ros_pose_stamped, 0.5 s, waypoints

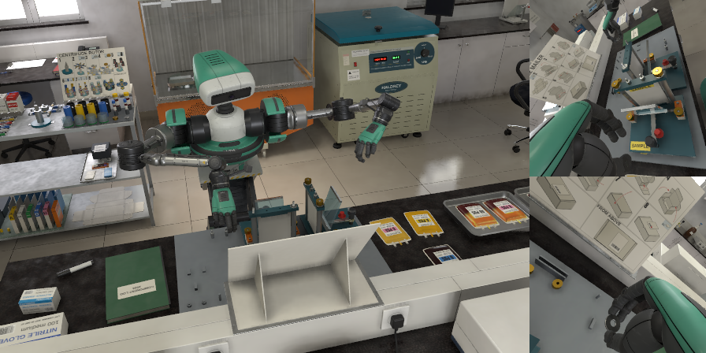R 550 -66 213, 1 0 -100, 100 0 1, 18, tips 15 28 125, 23 62 126, 7 60 125, -10 42 58, -22 41 53. L 386 483 315, 0 0 -100, -50 86 0, 24, tips 15 -27 124, 23 -66 126, 7 -67 125, -10 -40 66, -22 -39 59. Base. Camera 1816 -171 1187, -84 15 -52, 21 98 -4
right_pose: {position: {x: 0.5504, y: -0.0656, z: 0.2130}, orientation: {x: 0.708, y: 0.706, z: 0.004, w: 0.002}}
right_gripper: {position: 0.0179}
right_thumb: {thumb_x: 0.0148, thumb_y: 0.0281, thumb_z: 0.1246}
right_index: {index_x: 0.0235, index_y: 0.0617, index_z: 0.1257}
right_middle: {middle_x: 0.0067, middle_y: 0.0603, middle_z: 0.1250}
right_ring: {ring_x: -0.0100, ring_y: 0.0422, ring_z: 0.0578}
right_little: {little_x: -0.0216, little_y: 0.0412, little_z: 0.0526}
left_pose: {position: {x: 0.3857, y: 0.4830, z: 0.3145}, orientation: {x: -0.261, y: 0.965, z: 0.001, w: 0.001}}
left_gripper: {position: 0.0238}
left_thumb: {thumb_x: 0.0152, thumb_y: -0.0275, thumb_z: 0.1243}
left_index: {index_x: 0.0235, index_y: -0.0660, index_z: 0.1256}
left_middle: {middle_x: 0.0066, middle_y: -0.0666, middle_z: 0.1254}
left_ring: {ring_x: -0.0099, ring_y: -0.0404, ring_z: 0.0661}
left_little: {little_x: -0.0215, little_y: -0.0387, little_z: 0.0594}
base: {forward: 0.0000, left: 0.0000, turn_left: 0.000}

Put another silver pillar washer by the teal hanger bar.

right_pose: {position: {x: 0.4873, y: 0.0178, z: 0.2582}, orientation: {x: 0.707, y: 0.707, z: 0.002, w: 0.000}}
right_gripper: {position: 0.0028}
right_thumb: {thumb_x: 0.0160, thumb_y: 0.0369, thumb_z: 0.1224}
right_index: {index_x: 0.0226, index_y: 0.0567, index_z: 0.1242}
right_middle: {middle_x: 0.0057, middle_y: 0.0583, middle_z: 0.1250}
right_ring: {ring_x: -0.0097, ring_y: 0.0412, ring_z: 0.0582}
right_little: {little_x: -0.0212, little_y: 0.0412, little_z: 0.0525}
left_pose: {position: {x: 0.3861, y: 0.4831, z: 0.3149}, orientation: {x: -0.261, y: 0.965, z: 0.001, w: 0.001}}
left_gripper: {position: 0.0241}
left_thumb: {thumb_x: 0.0144, thumb_y: -0.0269, thumb_z: 0.1244}
left_index: {index_x: 0.0231, index_y: -0.0660, index_z: 0.1255}
left_middle: {middle_x: 0.0066, middle_y: -0.0661, middle_z: 0.1253}
left_ring: {ring_x: -0.0099, ring_y: -0.0404, ring_z: 0.0662}
left_little: {little_x: -0.0212, little_y: -0.0388, little_z: 0.0587}
base: {forward: -0.0001, left: 0.0000, turn_left: 0.000}
